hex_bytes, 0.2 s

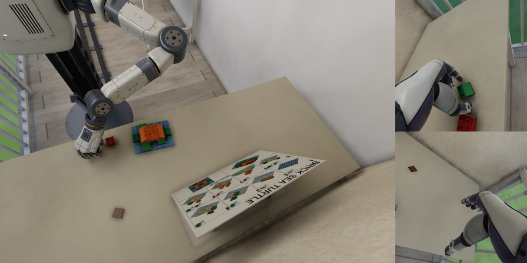R -504 494 204, 0 100 0, 28 0 -96, 96, tips 15 -12 123, 21 106 124, 4 106 125, -13 107 122, -28 104 102. L -322 715 274, 0 100 0, 48 0 87, 33, tips 15 -13 124, 15 -79 125, 6 -44 74, -10 -40 66, -21 -39 60. Base. Camera 738, 10 88 46, 99 -11 0

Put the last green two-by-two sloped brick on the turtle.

800800800800800800000800800800800800800800800800800800800800800800800800800800800800B357FF7DB8007F3826800800800800800800800800800800800800800
